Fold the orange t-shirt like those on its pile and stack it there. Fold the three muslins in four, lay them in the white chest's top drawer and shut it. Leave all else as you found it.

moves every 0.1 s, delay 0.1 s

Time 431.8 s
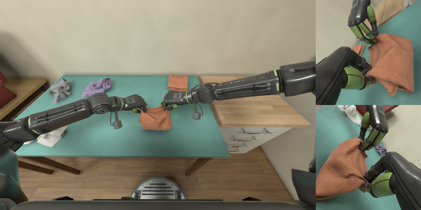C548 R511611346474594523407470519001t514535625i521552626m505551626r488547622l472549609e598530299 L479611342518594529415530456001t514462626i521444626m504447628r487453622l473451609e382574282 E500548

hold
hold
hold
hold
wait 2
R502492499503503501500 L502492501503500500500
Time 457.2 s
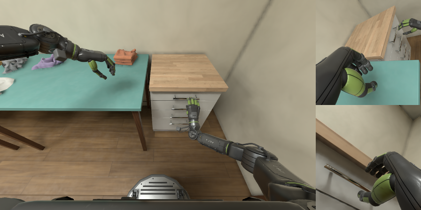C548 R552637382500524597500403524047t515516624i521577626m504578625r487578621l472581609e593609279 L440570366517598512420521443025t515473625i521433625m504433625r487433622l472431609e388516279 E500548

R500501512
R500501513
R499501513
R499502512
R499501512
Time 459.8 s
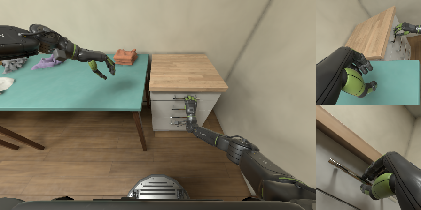C548 R552639394500524597500403524012t515533625i521557626m504561625r487558621l472560609e582609287 L440570366517598512420521443025t515473625i521433625m504433625r487433622l472431609e388516278 E500548

Rm500495501r500495500l500495500
Rm500495500r501500500l500496500
Rm500495500
R501500500t501507498i500497499m500498499r501498499
Rt502520494i499491497m500495497r500497499
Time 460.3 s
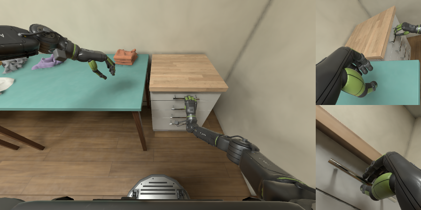C548 R552639394500524597500403524011t515531625i521558625m504556626r488556622l472554609e582609287 L440570366517598512420521443025t515473625i521433625m504433625r487433622l472431609e388516279 E500548

Rt504531487i499485494m500492495r500496498
Rt504533485i499484493m501490495r500495498
Ri499484493m501489495
hold
Rr501494498
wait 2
R501499498
R501499494
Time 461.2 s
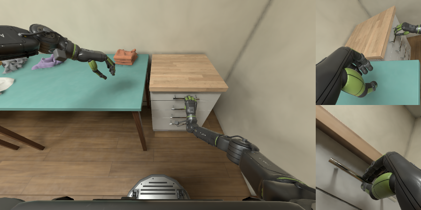C548 R552639394500524597499403524006t515535624i521556625m504556626r487555622l472553609e582609287 L440570366517598512420521443025t515473625i521433625m504433625r487433622l472431609e388516279 E500548

R501499489
R500499484
R500499481t504532485i499482493r501495498l500498500
R501500482t503519491i499487495l500499500
R501499484t504519491i499485494r500499500
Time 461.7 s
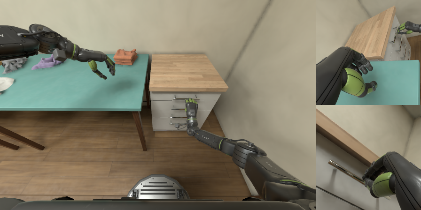C548 R552639388500524597500403524000t515548620i521554625m504551623r488550620l472553609e586609284 L439570366517598512420521444025t515473625i521433625m504433625r487433622l472431609e388516278 E500548

R500499500t500494505i501497501m500500502r499501502
Rt500495504
Ri501496500m500501501
Rt501512495i499490496m500496498
Rt503525488i498485493m500492496
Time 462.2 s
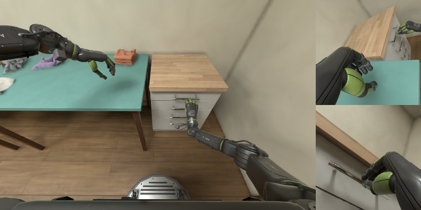C548 R551639387500524597500403524000t515542624i521553626m504552625r487551622l472552609e588610282 L440570366517598512420521443025t515473625i521433625m504433625r487433622l472431609e388516278 E500548

Rt505532482i498482491m500490495
Rt504525487i499486493m500494497r500502500l500503500
R501500500501500500500t503503497i501503500m500508501r500508500l499508501
R501500501t501479502i501516500m499518502r500518500l500516500
R500499501502500500500t500473503i501518501m500520501l500515500
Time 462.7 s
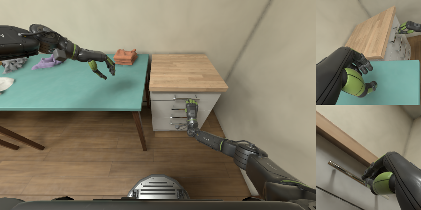C548 R552639387500524597500403524000t515548621i522555626m503553625r487556622l472557610e587610283 L440570366517598512420521443025t515473625i521433625m504433625r487433622l472431609e388516278 E500548

R500498501502500500500t500475502i500515500m501515500r501509499
R500499501502500500500t500487501i499508500r500506500l501508500
R500499501502500500500r500504500
R500500502502500500500
R501499502502500500500t500501501i499499500
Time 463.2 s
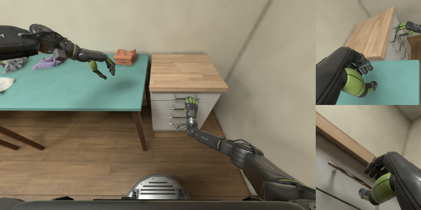C548 R552639388500520598500402520036t515521624i521572626m504571625r487571622l473573610e585610284 L440570366517598512420521443025t515473625i521433625m504433625r487433622l472431609e388516278 E500548

R501499501502500500500t500501500
R500499501
R500499501501500500500
hold
hold
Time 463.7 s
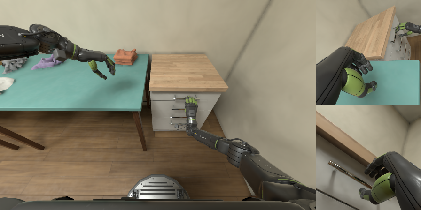C548 R551639389499518598500402518034t515522624i521571626m504572625r487572622l473574610e582610285 L440570366517598512420521443025t515473625i521433625m504433625r487433622l472431609e388516278 E500548

hold
R501499500
R501499502
R500499503501500500500
R500499504
R500499505
R501499505
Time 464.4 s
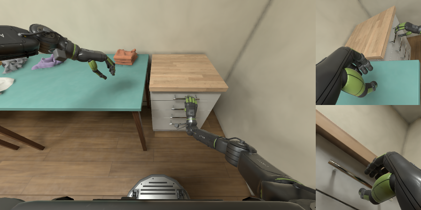C548 R552639391499517599500401517034t515522624i521571626m504572625r487572622l473574610e580610286 L440570366517598512420521443025t515473625i521433625m504433625r487433622l472431609e388516278 E500548

R501500504501500501500
R500500504
R500499505
R501499505501500500500
R501499505
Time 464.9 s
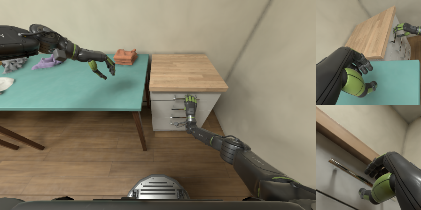C548 R552639394499516599500401516034t515522624i521571626m504572625r487572622l473574610e576610289 L440570366517598512420521443025t515473625i521433625m504433625r487433622l472431609e388516278 E500548

R500499504
R500499504
R500500505501501500500
R500499505
R500498504
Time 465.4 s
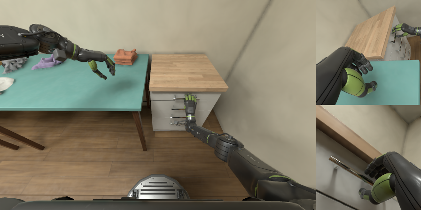C548 R552639397500514599500401514034t515522624i521571626m504572625r487572622l473574610e569610291 L440570366517598512420521443025t515473625i521433625m504433625r487433622l472431609e388516278 E500548

R502499502
hold
hold
hold
Rt500505500i500493500m500495500r500495500l500497499
hold
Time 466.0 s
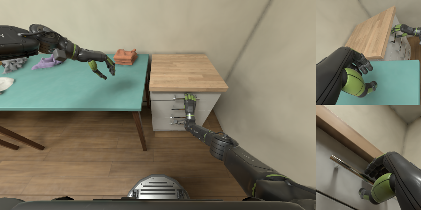C548 R552639398500514599500401514034t515522624i521571626m504571625r487572622l473574610e566609292 L440570366517598512420521443025t515473625i521433625m504433625r487433622l472431609e388516278 E500548

Ri500493500m500495500r500495500l500496500
Rt500504500i500493499m500495500r500494500l500495500
Rt500504500i500493500m500495500r500494500l500495500
Rt500504500i500494500m500495500r500494500l500495500
Rt500504500i500495500m500494500r500494500l500495500
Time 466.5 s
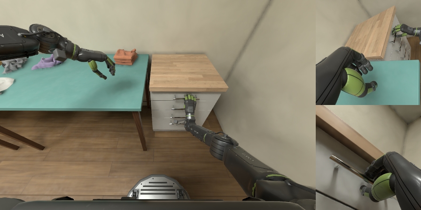C548 R552639398500514599500401514017t515529624i521560626m504563626r487563622l473567609e566609292 L440570366517598512420521443025t515473625i521433625m504433625r487433622l472431609e388516278 E500548

Rt500504500i500493500m500495500r500494500l500495500
Rt500504500i500494500m500494500r500494500l500495500
Rt500505500i500494500m500494500r500494500l500495500
Rt500505500m500494500r500494500l500495500
Rt500505500m500495499l500495500
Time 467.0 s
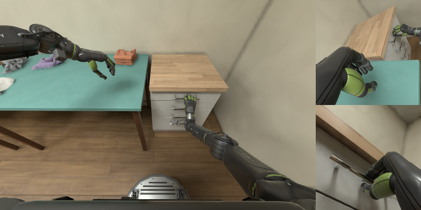C548 R552639398500514599500401514003t515535624i521552626m504555626r487554622l472559609e566609292 L440570366517598512420521443025t515473625i521433625m504433625r487433622l472431609e388516278 E500548

R500499499t500505500l500495500
Rt500506498i500493498r500495500l500492500
Rt502518493i499487495m500496498
Rt504529485i498481491m501493496l501498499
Rt504532484i498481491m501493496l503496498
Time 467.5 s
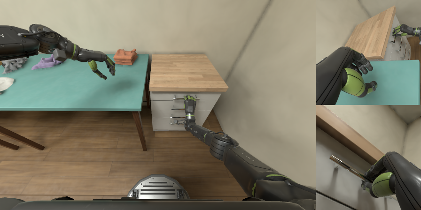C548 R552639399500514599500401514000t515539624i521549625m504549624r487547622l471553610e566609292 L440570366517598512420521443025t515473625i521433625m504433625r487433622l472431609e388516278 E500548

R500499496i498480490l502496498
R500498493i497481491m500496498l501497499
R500498489
R500498485
R500498483
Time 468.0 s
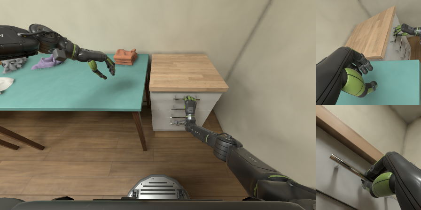C548 R552639397500514599500401514000t515540623i522550625m505546622r487547622l472554610e570610291 L440570365517598512420521443025t515473625i521433625m504433625r487433622l472431609e388515278 E500548

R500498483501499500500
R500498484
R500498485
R500498485
R500498484
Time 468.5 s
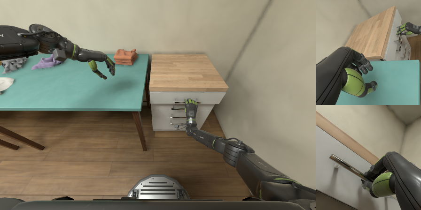C548 R552639389500514599500401514000t515541623i522549625m505546622r487547622l472554610e579611286 L439570365517598512420521443025t515473625i521433625m504433625r487433622l472431609e388516278 E500548

R501498484
R501498484
R501498485
R500498485
R501498485
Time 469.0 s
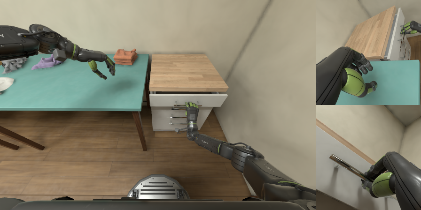C548 R552640381499514599500401514000t515540623i522549625m505546622r487547622l472553610e585612281 L440570366517598512420521443025t515473625i521433625m504433625r487433622l472431609e388516278 E500548

R501498484
R501498484
R501498485
R501498485
R501498485
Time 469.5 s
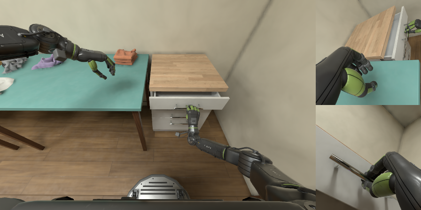C548 R552640374499514599500401514000t516540623i522549625m505546622r487547622l472553610e590612277 L440570366517598512420521443025t515473625i521433625m504433625r487433622l472431609e388516278 E500548

R501498484
R501498484
R501498484
R501498485
R501498485
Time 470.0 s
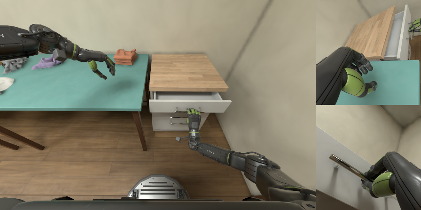C548 R552640367499514599500401514000t516541623i522549625m505546622r487547622l472553610e594613272 L440570366517598512420521443025t515473625i521433625m504433625r487433622l472431609e388516278 E500548

R501498485
R501498484
R501498484
R501498484
R501498485
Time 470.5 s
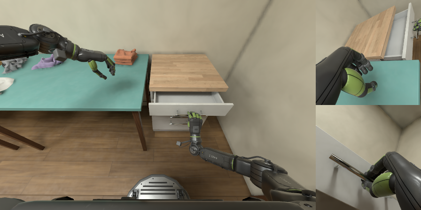C548 R552640360499514599500401514000t516541623i522549625m505546622r487547622l472553610e597613268 L440570366517598512420521443025t515473625i521433625m504433625r487433622l472431609e388516278 E500548

R501498485
R502498484
R502498484
R501498485
R501498485
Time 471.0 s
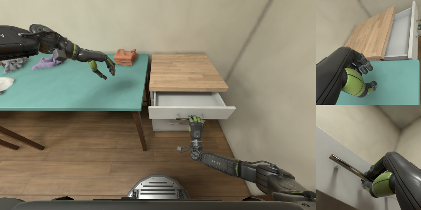C548 R552640352499514599500401514000t516541623i522549625m505546622r487547622l472553610e600612264 L440570366517598512420521443025t515473625i521433625m504433625r487433622l472431609e388516278 E500548

R502498485
R502498484
R502498484
R502498486
R502498489
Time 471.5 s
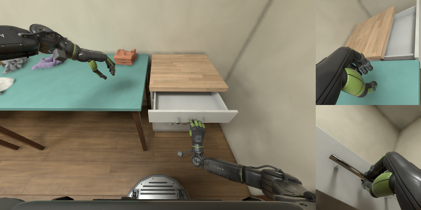C548 R552640345499514599500401514000t516541623i522549625m505546622r487547622l472553610e602612261 L440570366517598512420521443025t515473625i521433625m504433625r487433622l472431609e388516279 E500548

R502498493
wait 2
R502498498
R502498496
R502498494
R502498492
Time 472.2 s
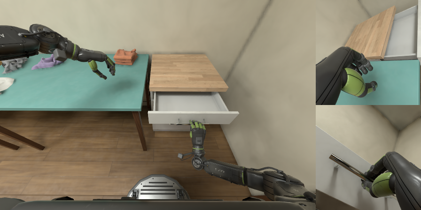C548 R552640343499514599500401514000t516541623i522549625m505546622r487547622l472553610e603612259 L440570366517598512420521443025t515473625i521433625m504433625r487433622l472431609e388516279 E500548

R502498492
R502498492
R502498492
R502498492
R502498492
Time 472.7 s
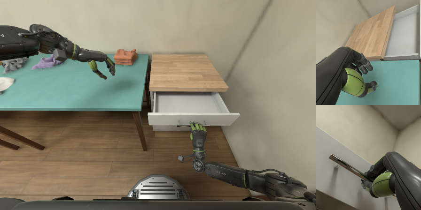C548 R552640340499514599500401514000t516541623i522549625m505546622r487547622l472553610e604612258 L440570366517598512420521443025t515473625i521433625m504433625r487433622l472431609e388516279 E500548

R502498492
R502498492
R502498492
R502498492
R502498492
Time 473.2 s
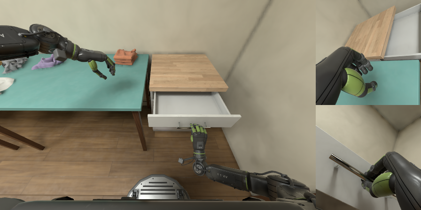C548 R552640337499514599500401514000t516541623i522549625m505546622r487547622l472553610e605612256 L440570366517598512420521443025t515473625i521433625m504433625r487433622l472431609e388516279 E500548

R502498492
R502498492
R502498492
R502498492
R502498492
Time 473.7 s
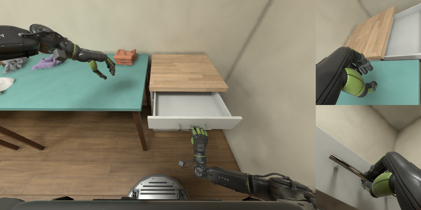C548 R552640334499514599500401514000t516541623i522549625m505546622r487547622l472553610e605612255 L440570366517598512420521443025t515473625i521433625m504433625r487433622l472431609e388516279 E500548

R502498492
R502498492
R502498493
R502498493
R502498492
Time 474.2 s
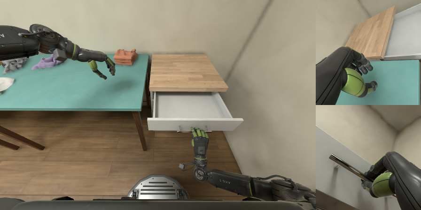C548 R552640330499514599500401514000t516541623i522549625m505546622r487547622l472553610e606612253 L440570366517598512420521443025t515473625i521433625m504433625r487433622l472431609e388516279 E500548

R502498492
R502498492
R502498492
R502498492
R502498492
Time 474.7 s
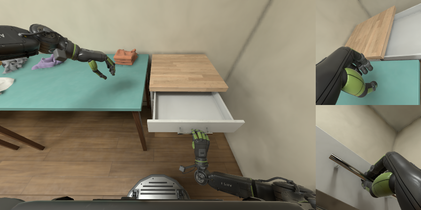C548 R552640328499514599500401514000t516541623i522549625m505546622r487547622l472553610e607611252 L440570366517598512420521443025t515473625i521433625m504433625r487433622l472431609e388516279 E500548

R502498492
R502498492
R502498492
R502498492
R502498492
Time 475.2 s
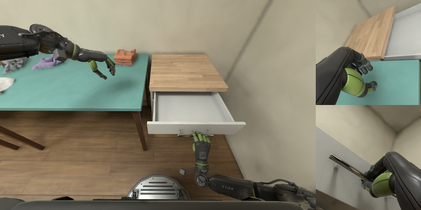C548 R552640324499514599500401514000t516541623i522549625m505546622r487547622l472553610e607611250 L440570366517598512420521443025t515473625i521433625m504433625r487433622l472431609e388516279 E500548

R502498492
R502498492
R502498492
R502498492
R502498492
